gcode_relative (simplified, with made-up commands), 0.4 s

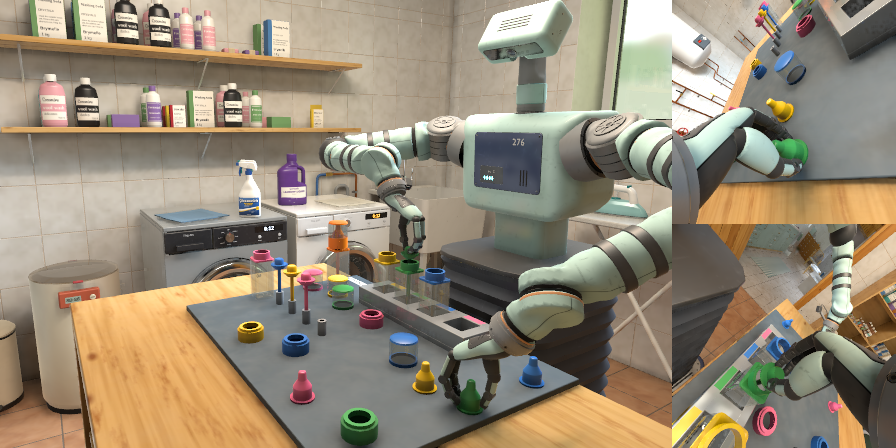R 321 -37 1032, 0 0 -100, 0 100 0, 15, tips 13 26 104, 17 54 105, 3 52 105. L 467 292 890, 0 0 -100, -51 86 0, 25, tips 12 -20 105, 18 -58 106, 3 -57 106. Base. Camera 979 761 1284, -50 -84 -19, -86 51 0

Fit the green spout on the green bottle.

T1 G91 G1 X0.0 Y0.4 Z-14.5 A0.0 B0.0 C0.0 S0.8
T1 M100 (thumb) -1.9 -11.1 4.0
T1 M100 (index) 0.5 9.8 3.0
T1 M100 (middle) 0.3 1.7 0.9
T2 G91 G1 X-1.2 Y-1.6 Z6.9 A0.0 B0.0 C-0.5 S8.5
T2 M100 (thumb) 1.6 -10.4 -5.0
T2 M100 (index) -0.7 5.0 -3.0
T2 M100 (middle) 0.8 0.3 -2.2
